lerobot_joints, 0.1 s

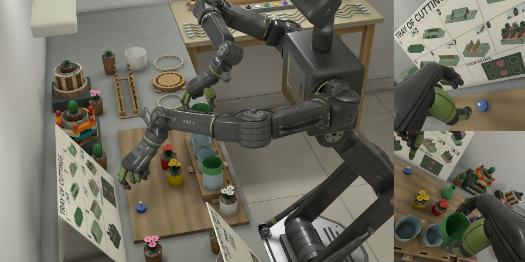R joints 114 22 -95 119 -104 93 -72, 415 -28 235, -2 1 -100, 98 -20 -2, 57, tips 15 10 125, 24 81 125, 6 82 125, -10 43 56, -22 42 51. L joints 100 23 -110 71 66 -67 80, 660 165 141, 1 1 -100, -92 -39 -2, 46, tips 16 -16 124, 23 -77 125, 6 -78 125, -10 -40 66, -21 -39 60. Torso joints 386. Base. Camera 707 1524 1301, -14 -80 -59, -98 20 -4
{"right_j1.pos": 113.6, "right_j2.pos": 21.5, "right_j3.pos": -95.4, "right_j4.pos": 119.1, "right_j5.pos": -103.7, "right_j6.pos": 93.2, "right_j7.pos": -72.0, "right_grip.pos": 59, "right_thumb_x.pos": 15.1, "right_thumb_y.pos": 9.6, "right_thumb_z.pos": 124.5, "right_index_x.pos": 23.6, "right_index_y.pos": 80.8, "right_index_z.pos": 125.4, "right_middle_x.pos": 5.7, "right_middle_y.pos": 81.8, "right_middle_z.pos": 125.3, "right_ring_x.pos": -10.0, "right_ring_y.pos": 42.8, "right_ring_z.pos": 56.2, "right_little_x.pos": -22.0, "right_little_y.pos": 41.7, "right_little_z.pos": 50.7, "left_j1.pos": 100.5, "left_j2.pos": 23.0, "left_j3.pos": -110.3, "left_j4.pos": 71.3, "left_j5.pos": 66.2, "left_j6.pos": -67.2, "left_j7.pos": 80.0, "left_grip.pos": 48, "left_thumb_x.pos": 15.5, "left_thumb_y.pos": -16.0, "left_thumb_z.pos": 124.1, "left_index_x.pos": 23.4, "left_index_y.pos": -77.0, "left_index_z.pos": 124.9, "left_middle_x.pos": 5.9, "left_middle_y.pos": -77.8, "left_middle_z.pos": 125.1, "left_ring_x.pos": -9.8, "left_ring_y.pos": -39.9, "left_ring_z.pos": 65.8, "left_little_x.pos": -21.4, "left_little_y.pos": -38.8, "left_little_z.pos": 59.7, "t1.pos": 386.0, "forward.pos": 0.0, "left.pos": 0.0, "turn_left.pos": 0.0}

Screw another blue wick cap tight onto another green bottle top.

{"right_j1.pos": 109.1, "right_j2.pos": 22.1, "right_j3.pos": -99.0, "right_j4.pos": 121.9, "right_j5.pos": -110.2, "right_j6.pos": 89.7, "right_j7.pos": -71.6, "right_grip.pos": 44, "right_thumb_x.pos": 15.7, "right_thumb_y.pos": 25.8, "right_thumb_z.pos": 123.0, "right_index_x.pos": 22.4, "right_index_y.pos": 73.8, "right_index_z.pos": 125.2, "right_middle_x.pos": 6.3, "right_middle_y.pos": 74.5, "right_middle_z.pos": 123.7, "right_ring_x.pos": -10.1, "right_ring_y.pos": 42.6, "right_ring_z.pos": 56.1, "right_little_x.pos": -21.7, "right_little_y.pos": 41.7, "right_little_z.pos": 50.6, "left_j1.pos": 100.5, "left_j2.pos": 23.0, "left_j3.pos": -110.3, "left_j4.pos": 71.3, "left_j5.pos": 66.2, "left_j6.pos": -67.2, "left_j7.pos": 80.0, "left_grip.pos": 48, "left_thumb_x.pos": 15.4, "left_thumb_y.pos": -15.7, "left_thumb_z.pos": 124.1, "left_index_x.pos": 23.3, "left_index_y.pos": -77.1, "left_index_z.pos": 124.9, "left_middle_x.pos": 5.9, "left_middle_y.pos": -77.7, "left_middle_z.pos": 125.1, "left_ring_x.pos": -9.9, "left_ring_y.pos": -40.5, "left_ring_z.pos": 65.6, "left_little_x.pos": -21.3, "left_little_y.pos": -38.8, "left_little_z.pos": 59.7, "t1.pos": 386.0, "forward.pos": 0.0, "left.pos": 0.0, "turn_left.pos": 0.0}
